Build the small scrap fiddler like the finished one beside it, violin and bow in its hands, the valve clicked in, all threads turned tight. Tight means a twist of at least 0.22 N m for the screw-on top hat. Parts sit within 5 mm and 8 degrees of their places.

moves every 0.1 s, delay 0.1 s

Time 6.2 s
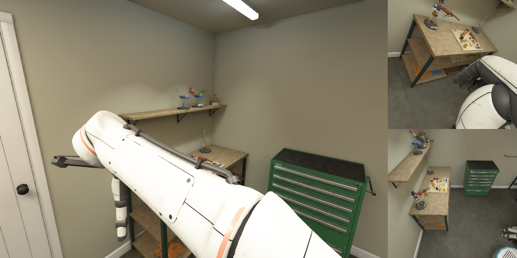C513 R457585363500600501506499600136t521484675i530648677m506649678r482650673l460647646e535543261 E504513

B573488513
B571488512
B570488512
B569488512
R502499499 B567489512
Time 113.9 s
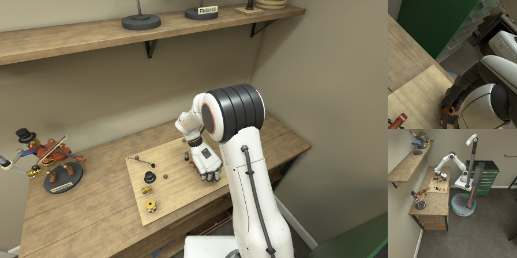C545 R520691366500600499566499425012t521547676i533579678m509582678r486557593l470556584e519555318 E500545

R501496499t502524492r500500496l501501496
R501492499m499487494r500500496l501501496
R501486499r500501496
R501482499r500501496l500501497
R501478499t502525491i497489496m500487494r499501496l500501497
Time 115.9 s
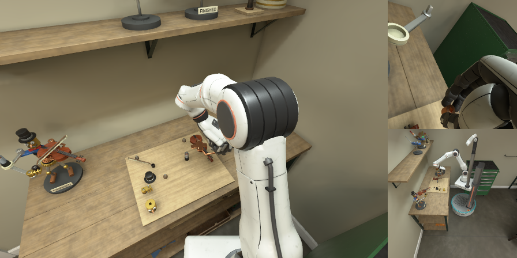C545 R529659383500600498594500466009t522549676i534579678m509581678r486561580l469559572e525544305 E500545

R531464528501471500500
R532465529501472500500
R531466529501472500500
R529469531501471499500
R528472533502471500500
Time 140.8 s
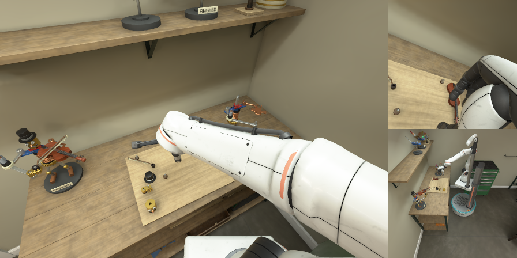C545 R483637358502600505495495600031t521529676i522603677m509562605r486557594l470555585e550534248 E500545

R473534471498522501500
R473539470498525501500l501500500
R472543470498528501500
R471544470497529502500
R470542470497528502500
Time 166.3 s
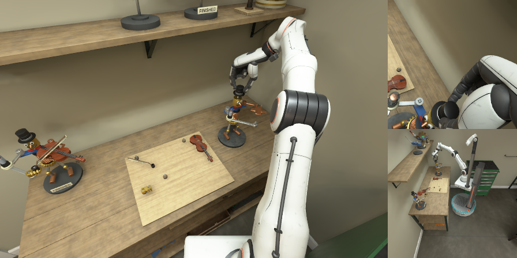C545 R557615439501600500415500552017t522539676i522591678m510564589r486560580l469559572e558565327 E500545

R499500498
hold
R499500498
R499502498499500499500
R499504499
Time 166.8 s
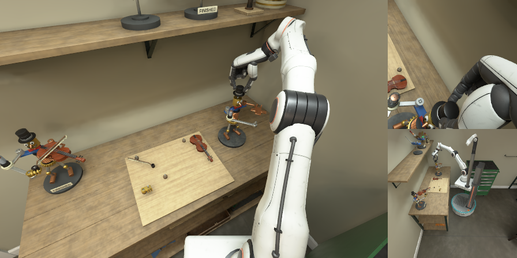C545 R556615439501600500415501552017t522539676i522591678m510564589r486560580l469559572e558564327 E500545

R499504499
R500503498
R500503498
R500503499
R500504499
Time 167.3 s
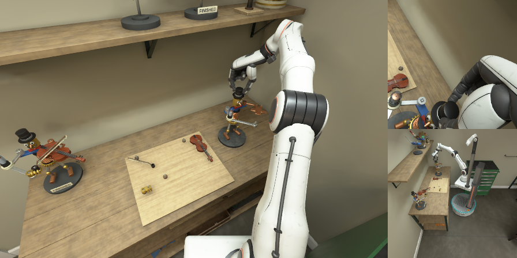C545 R556618438502600499415502552017t522539676i522591678m510564589r486560580l469559572e558564327 E500545

R500504499
R500503499
R500503499
R501503499
R500499499
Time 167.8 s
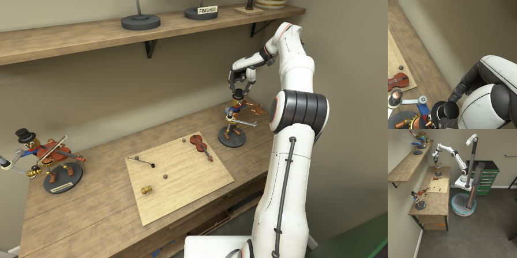C545 R556620439502600499415502552017t522539676i522591678m510564589r486560580l469559572e558564327 E500545

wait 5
Rt501511498i502489498
Rt500502499i500499499m500500502r500499502l500499502
Rt500495500i500505500m500499504r500499503l500499503
Rt496496500i504504500m500499504r500499504
Rt488499500i511501500m500500504r500500503l501500503
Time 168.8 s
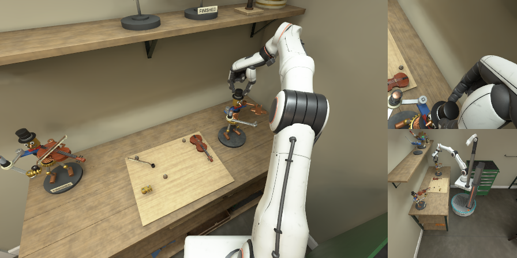C545 R556620439502600499415502552020t522537676i522593677m510563592r486559582l469558575e558564327 E500545

Rt481505500i518495500m500500503r500500503
Rt481510500i518491500l501500502
Rt489510500i510490500m500500502r500499502
Rt500511500i501490499l500499501
Rt507512499i494488497m500500502r500500501
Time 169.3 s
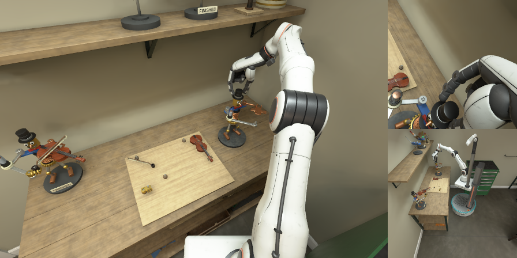C545 R556620439502600499415502552008t499545677i544585678m510563596r486559586l469558578e558564327 E500545

Rt509511499i493489497r500500501l501500501
Rt510507500i495493498l501500501
Rt510506500i494494498r500500501
R500499499t512505499i493495497m500500501
Rt513506498i492495497r500500501
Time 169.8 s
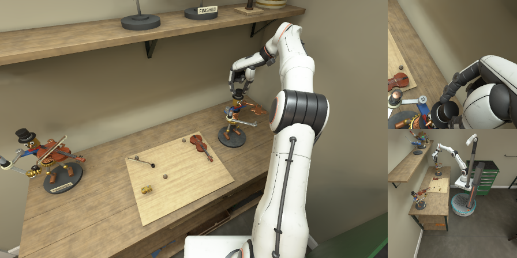C545 R556620439502600499415502552006t503546677i539583678m510563597r486559588l470557579e558564327 E500545

Rt515507498i492494497
Rt515508498i491493497l500500501
Rt514509497i491492497
Rt513511497i493491497
Ri496490497
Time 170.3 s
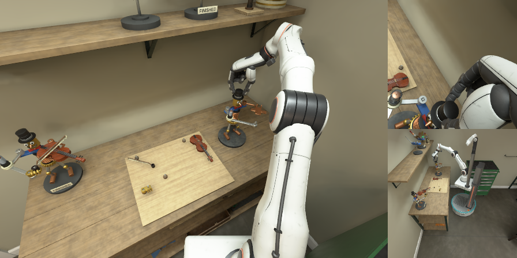C545 R556620439502600499415502552016t517539677i525590678m510563598r486559589l469557580e558564327 E500545

Rt504499500i498502500
Rt502496499i499505499
Rt499496499i501505499
Rt492498500i508502500
Rt484503500i516497501
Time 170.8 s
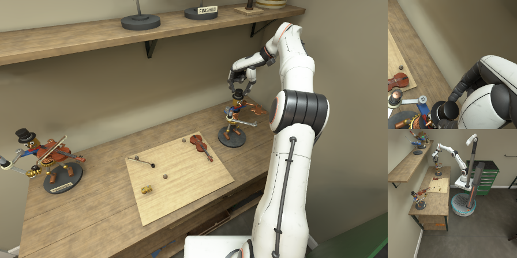C545 R556620438502600499415502552022t521535676i523595677m510563598r486559589l469557580e558564327 E500545

Rt480509500i519491500
Rt485511500i513490500
Rt495511500i504490499
Rt505511499i497489498
Rt509511499i493488497
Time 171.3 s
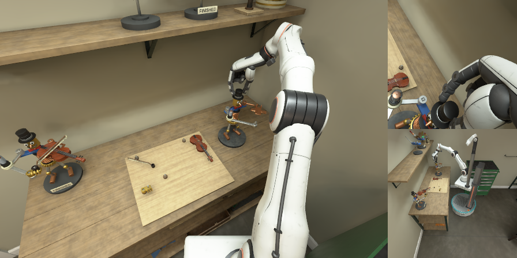C545 R556620439502600499415502552005t500547677i543583677m510563598r486559589l469557580e558564327 E500545

Rt510507500i494492498
Rt510506500i494493498
Rt512506499i494494497
Rt513506499i493494497
Rt514506498i491494497
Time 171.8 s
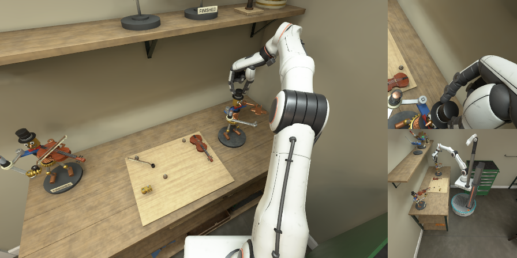C545 R556620439502600499415502552007t504545677i538584678m510563598r486559589l469557580e558564327 E500545

Rt515507498i491494497
Rt515509497i491492496
Rt514510497i493491497
Ri494490497
Rt505499500i496501500
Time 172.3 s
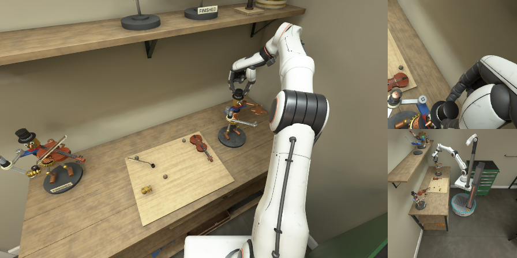C545 R556620439502600499415502552016t518539677i524590678m510563598r486559589l469557580e558564327 E500545

Rt502497500i498504500
Rt501496500i500505500
Rt495497500i505503500
Rt487501500i513499500
Rt481507500i519493500
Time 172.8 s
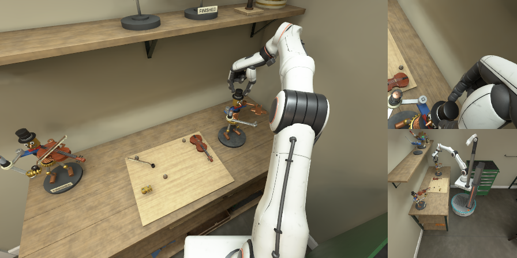C545 R556620439502600499415502552023t519535677i525595678m510563598r486559589l469557580e558564327 E500545

Rt482510499i517490499
Rt491510499i508490499
Rt501511499i499490498
Rt508512500i494489498
Rt510508500i494491498
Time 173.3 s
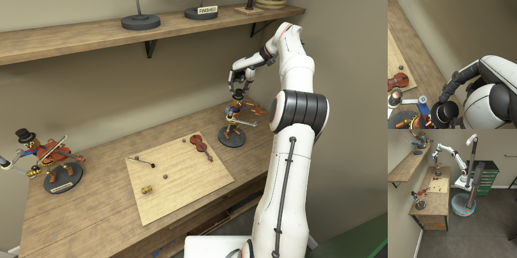C545 R556620439502600499415502552004t501547676i542582677m510563598r486559589l469557580e558564327 E500545

Rt510506500i495493498
Rt511506499i494494497
Rt512505499i493494497
Rt514506498i492495497
Rt514506498i491494497
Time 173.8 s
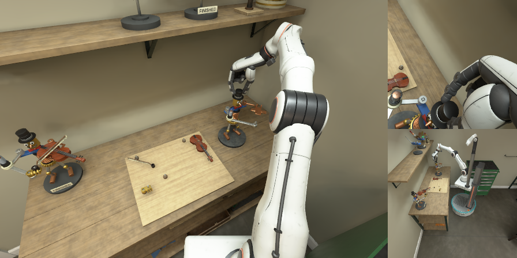C545 R556620439502600499415502552008t505544677i537585678m510563598r486559589l469557580e558564327 E500545

Rt515508498i491493497
Rt515510497i492492497
Rt513511497i493491497
Rt507500499i495501500
Rt503498500i497503500
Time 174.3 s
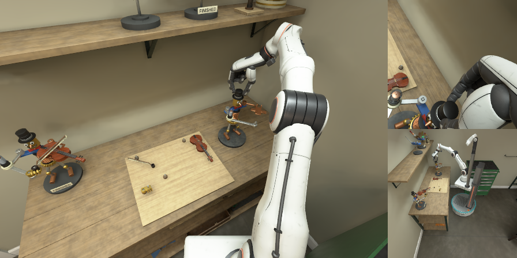C545 R556620439502600499415502552016t520539677i523590677m510563598r486559589l469557580e558564327 E500545

Rt502496500i500505500
Rt498497500i502503500
Rt490499500i510500500
Rt482505500i517495500
Rt481510500i519491500
